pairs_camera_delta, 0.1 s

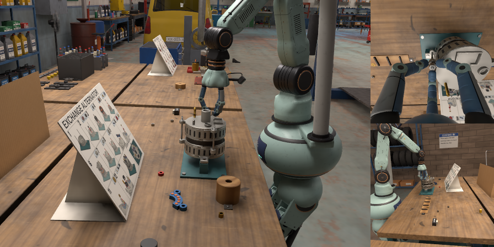R 102 -46 1270, -4 95 32, -57 25 -79, 19, tips 0 -18 146, 15 9 146, -15 9 146. Base. Camera 536, 3 -95 -32

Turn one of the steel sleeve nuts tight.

rotation rx=+0.8 ry=-26.0 rz=-8.9 grip=-1 thumb thumb_x=+0 thumb_y=+0 thumb_z=+0 index index_x=+0 index_y=-1 index_z=+0 middle middle_x=+0 middle_y=+0 middle_z=+0
